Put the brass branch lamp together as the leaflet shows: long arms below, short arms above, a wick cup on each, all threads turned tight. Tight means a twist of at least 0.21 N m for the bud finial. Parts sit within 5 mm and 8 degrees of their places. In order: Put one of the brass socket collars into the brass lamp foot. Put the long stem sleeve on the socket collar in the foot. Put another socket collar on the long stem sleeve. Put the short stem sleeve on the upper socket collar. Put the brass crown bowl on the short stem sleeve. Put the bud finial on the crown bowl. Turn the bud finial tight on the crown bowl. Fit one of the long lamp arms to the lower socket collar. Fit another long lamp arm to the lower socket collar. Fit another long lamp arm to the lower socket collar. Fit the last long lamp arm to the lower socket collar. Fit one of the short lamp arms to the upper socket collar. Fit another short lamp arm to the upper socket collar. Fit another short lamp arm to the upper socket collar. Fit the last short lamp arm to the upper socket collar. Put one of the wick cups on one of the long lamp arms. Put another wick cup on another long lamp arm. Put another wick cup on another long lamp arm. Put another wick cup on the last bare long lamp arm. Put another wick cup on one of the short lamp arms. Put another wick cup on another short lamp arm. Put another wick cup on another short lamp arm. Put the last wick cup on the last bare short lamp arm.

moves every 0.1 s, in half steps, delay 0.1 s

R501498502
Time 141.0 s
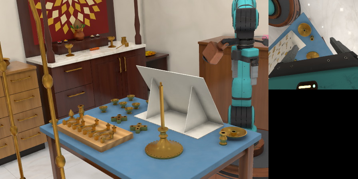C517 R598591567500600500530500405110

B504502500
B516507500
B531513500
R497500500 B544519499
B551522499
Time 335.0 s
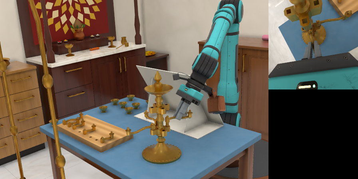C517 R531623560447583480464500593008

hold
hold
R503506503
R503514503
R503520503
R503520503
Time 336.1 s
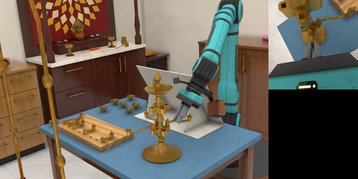C517 R531627560447582479464500593008

R501500502504500492500
hold
hold
hold
hold
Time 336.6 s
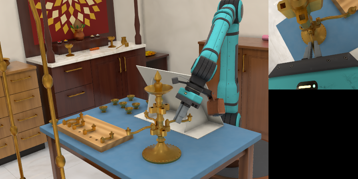C517 R531627560449584480464500593008

R503500503500500497510
R503500503500500497508
hold
R501498502500500500500
hold
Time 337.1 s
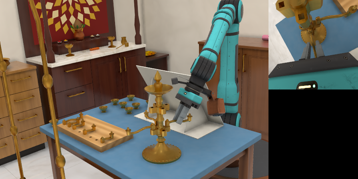C517 R531627561450585480464500593018

hold
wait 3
R516474507
R526452515500502500500
R523444530499512498500
R506452547500524497506
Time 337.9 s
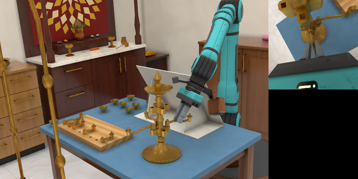C517 R533625561450584481464500593016

R485468560499538496500
R470480570499548496500
R464488575499554496500
R461492578499554496500
R461494578499556496500
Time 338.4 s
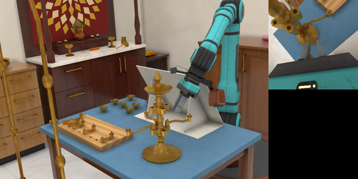C517 R531619571449586491486501599022

R459494576499556496500
R461492575499556496500
R463492573499556496500
R464492575497556497500
R465492574499556498500
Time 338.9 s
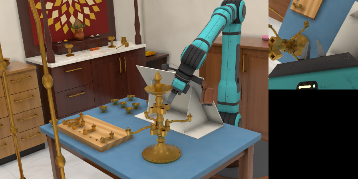C517 R523618585452587509522502598022

R465492574499556498500
R466490571499554498500
R467490570499554498500
R467490570499554498500
R470490570499556498500
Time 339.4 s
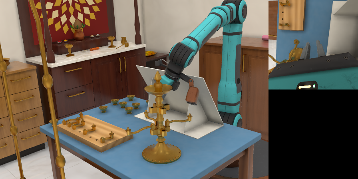C517 R517617598459588522552503585022

R470490570499556498500
R471490569499556498500
R470488567499556498500
R472488566500556500500
R473488564500556500500
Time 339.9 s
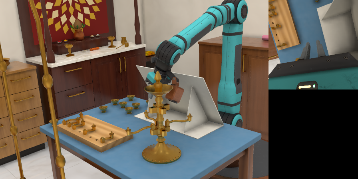C517 R510615612472589535581503558022

R473488564500556500500
R475486563500554500500
R473486562498554501500
R475486560500554500500
R478486561500556500500
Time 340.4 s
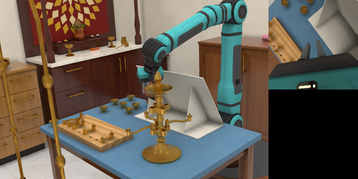C517 R505613623486590542597503525022

R477486559500556500500
R478486558500556500500
R478486558500554500500
R478484555502554499500
R481484555502554499500
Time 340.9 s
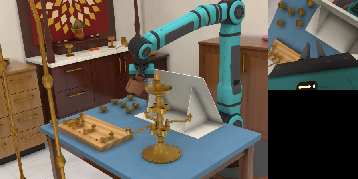C517 R501611633501590544600503492022

R480484554502554499500
R481484552500554497500
R481484552500556497500
R483482551500556497500
R482482550502556499500
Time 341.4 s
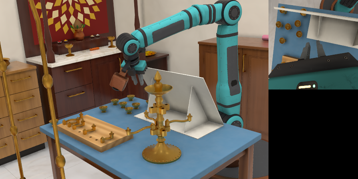C517 R497609643517590541591502458022

R483482548500554497500
R482482547500554497500
R483482545500554497500
R485480544500554497500
R485480544500554497500
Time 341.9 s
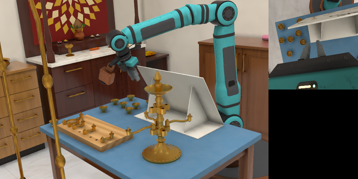C517 R493605653533589530567500425022

R485480544499554496500
R485480541499556496500
R484480540499556496500
R483484535499552496500
R488488526500538497500
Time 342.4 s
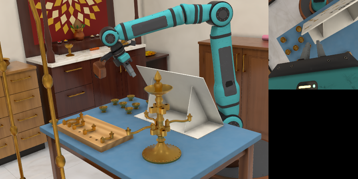C517 R490602661544589515535499406022

hold
hold
hold
hold
hold
hold
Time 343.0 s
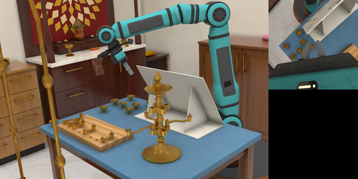C517 R488601665547588508519498402022

hold
hold
R503498497
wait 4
R495494510499516498500
R489492517499534498500
R481490524497548497500
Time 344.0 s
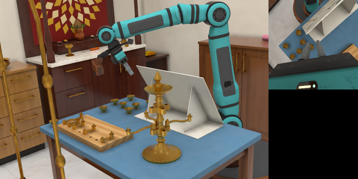C517 R488601664547588507519498402022

R475490523497554497500
R474492522497554497500
R471496519499554498500
R469498516499554498500
R468500514499556498500
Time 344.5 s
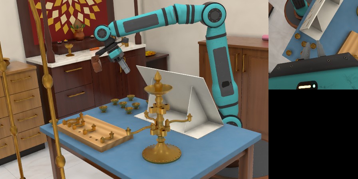C517 R483600669548587490485497401022

R467502510497556497500
R465504508497556497500
R463506505497554497500
R460508502499554498500
R457512499499554498500
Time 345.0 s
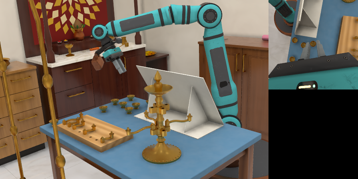C517 R477600671543586472451496413022

R458514496497556500500
R455516493497556500500
R454518492497556500500
R451520489497556500500
R449522486499556498500
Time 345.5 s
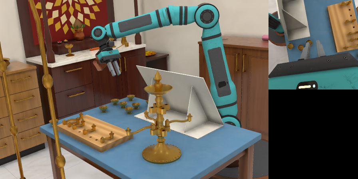C517 R468603671531585457423496436022

R447524484499554498500
R446526483499554498500
R444528480497556500500
R444532477497556500500
R441534474497556500500
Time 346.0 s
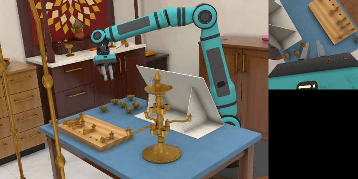C517 R458608668515584448406496467022

R440536472497556500500
R437538469498556501500
R438540466498556501500
R436542465497556500500
R435544463497556500500
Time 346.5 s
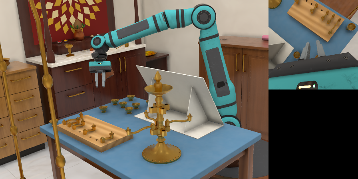C517 R446616663495583445400497504022

R434548462497556500500
R433550457497556500500
R432554453497556500500
R429554453497554500500
R429556450497554500500
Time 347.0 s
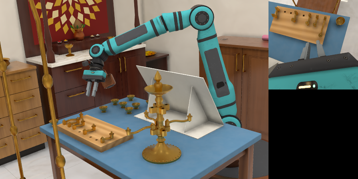C517 R434624656478583448407498536022

R429556450497552500500
R437552454497548500500
R447546459498540501500
R459534467498532501500
R470526473498524501500
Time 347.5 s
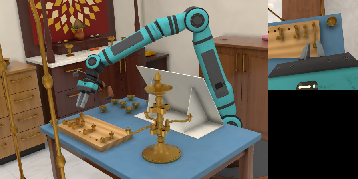C517 R420636647462582457426500567022

R482516481
R491506489500508500500
R497500497
hold
hold
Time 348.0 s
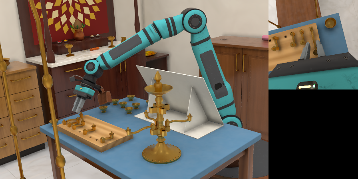C517 R415640644457582461434500575022

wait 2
R489514491500498500500
R480530483
R472544476500496500500
R474546475
R480536480
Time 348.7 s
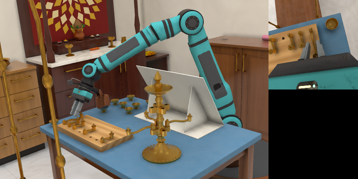C517 R412644641458582461433501574022

R488524486
R494514492
hold
hold
R502498499
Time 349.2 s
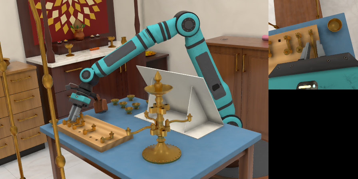C517 R410649639458582461432500574022

R502498499501500502478
hold
hold
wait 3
R503480500
R503464500
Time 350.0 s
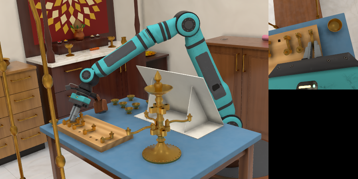C517 R410649639457582461432500574008

R502450499500496500500
R500450497502488499500
R498452494502476499500
R494456492503464497500
R492456491503454497500
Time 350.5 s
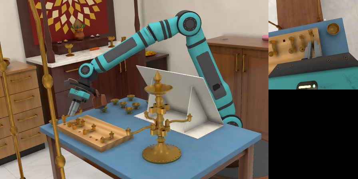C517 R410642639460582460429500570008

R494454490506448498500
R493454488506446498500
R493454488506446498500
R493454488506446498500
R495456488504446499500
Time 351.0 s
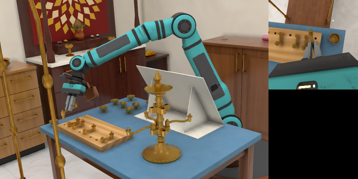C517 R408634637476584452410499544008

R498458486506446500500
R503458482506446500500
R509460474506444500500
R514462467506444500500
R520462462504444502500
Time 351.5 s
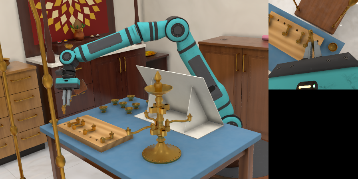C517 R407627634494586450401498510008

R524464457504446502500
R528466453504446502500
R533466449505446503500
R539468444504446505500
R543470440503446503500
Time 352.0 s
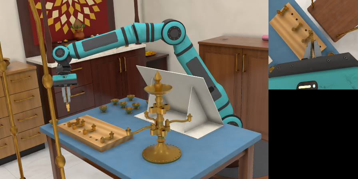C517 R411621626510588454404497474008

R548472436503446503500
R551474431503446503500
R553474426503444503500
R558474423501444504500
R561476420501444504500
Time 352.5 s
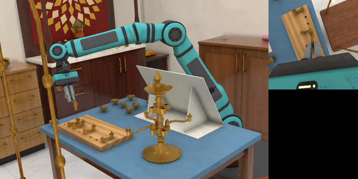C517 R420616614523590462419496442008

R565476416501446504500
R567476412501446504500
R570478409500446503500
R573480407500446503500
R576482404498446504500
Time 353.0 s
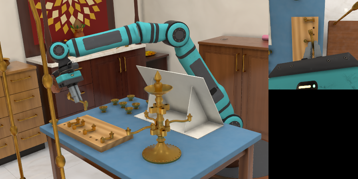C517 R431612598532591473445495416008

R581482400498446504500
R583482396497446503500
R584484395497444503500
R584484392497446503500
R589484391497446503500
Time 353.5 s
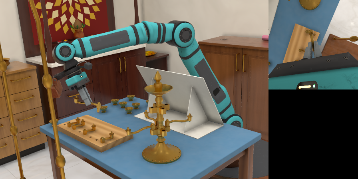C517 R446609579538591485478493403008

R589484391497446503500
R590486393497446503500
R588488397497444500500
R588490402497446500500
R586492409499446498500
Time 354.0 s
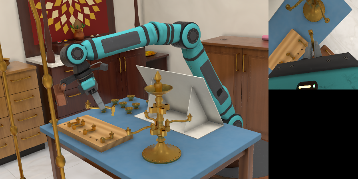C517 R462607558539592498515492401008

R584492416499446498500
R582492420499446498500
R581494426499446498500
R580498430499446498500
R578500437502446499500
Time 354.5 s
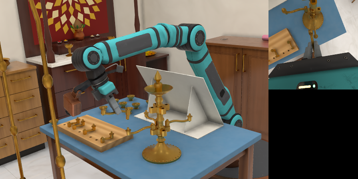C517 R476606543538592511546491411008

R573500447502448499500
R553500463502462499500
hold
hold
hold
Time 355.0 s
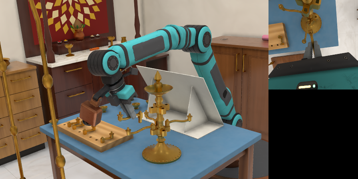C517 R490607531533591524572491431008

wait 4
R501494504
hold
hold
R522500492502482499500
R541502481502466499500
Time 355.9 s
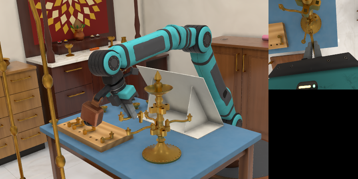C517 R490607531533591524573491432008

R558506472504452499500
R565508471506448500500
R564510480506446500500
R564512486507446499500
R560514494507446499500
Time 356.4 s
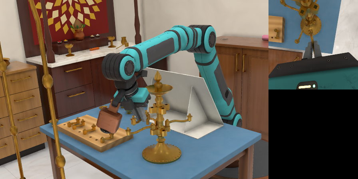C517 R499609527526590534588492454008

R557516499508448501500
R555518509508446504500
R553518516508446504500
R551520523510446505500
R547524528510448505500
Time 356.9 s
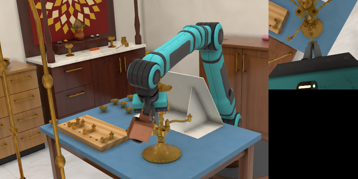C517 R510612527511588546599495487008

R544526536511448507500
R542526543511450507500
R536524546509454508500
R530522542508460506500
R522516536505470506500
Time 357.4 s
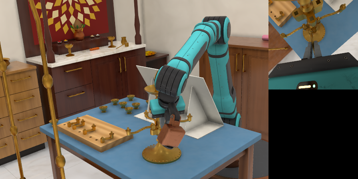C517 R518618533491585552598498521008

R515512527504478505500
R510506518503486503500
hold
hold
hold
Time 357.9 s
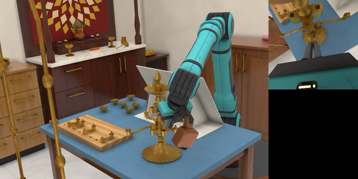C517 R521621538480583553594500535008

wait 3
R501500502
R501506502
R501508502
R501510502
hold
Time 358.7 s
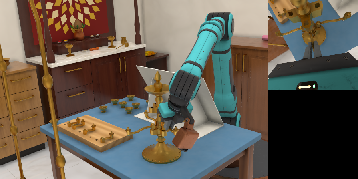C517 R521622538480583553593500536008

hold
hold
hold
R503506500
R503514500
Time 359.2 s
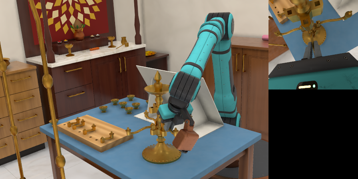C517 R521623538480582553593500536008

R503520500
R503520500
R501514502
hold
hold
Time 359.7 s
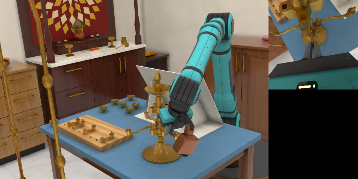C517 R521627538480582553593500536008

hold
R502500499497500500510
R502500499497500500508
R501498502
hold
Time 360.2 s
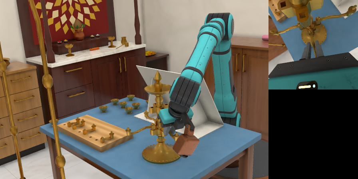C517 R521627537480583553593500536016

hold
hold
hold
R504476489500504500500
R508454478500510500500
R502442475497522500500
